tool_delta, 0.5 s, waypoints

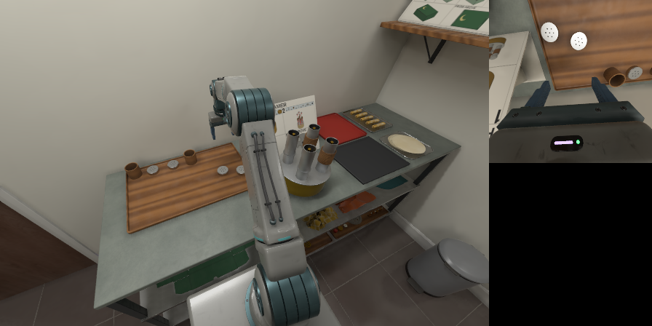R -98 529 731, -4 100 9, -93 0 -38, 82. Base. Head -23 44. Camera 1545, 0 70 71, 100 0 0

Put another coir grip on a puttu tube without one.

R424665586499494493500 B500500500
